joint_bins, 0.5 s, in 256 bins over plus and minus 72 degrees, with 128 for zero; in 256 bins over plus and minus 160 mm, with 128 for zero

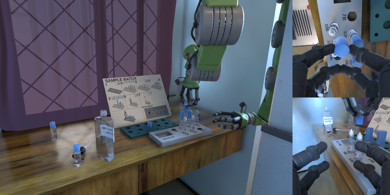R joints 51 -6 2 51 127 -148 12, 296 -124 851, 34 94 0, 94 -34 0, 43, tips 19 -29 146, 18 29 146, -18 29 146, -18 -29 146. L joints -34 -16 50 68 135 126 -16, 401 -18 918, 2 0 -100, 99 -10 2, 17, tips 18 17 145, 18 -16 145, -18 -6 142, -18 5 142. Torso joints 836. Base. Camera -347 646 1206, 85 -47 -25, -48 -88 1

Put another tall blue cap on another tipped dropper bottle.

128 128 128 128 128 128 128 86 128 128 128 128 128 128 128 128 128 128 128 128 120 136 119 127 130 125 158 5 128 130 129 128 124 130 128 125 129 128 131 129 128 128 128 128
